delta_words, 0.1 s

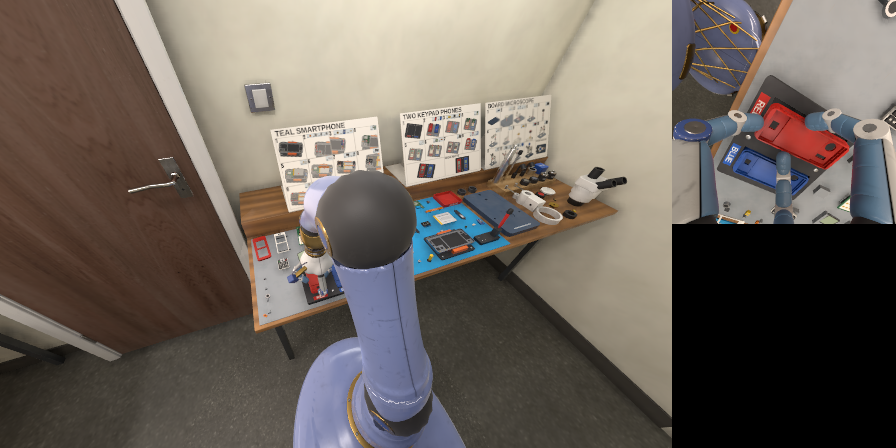R -58 616 382, -3 100 -5, -36 3 93, 52, tips 0 -33 138, 30 17 138, -30 17 138. Base. Camera 647, 0 69 72, 100 0 0

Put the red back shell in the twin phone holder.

R down 5 tipleft 2 close 15t500501500i495499499m505499499
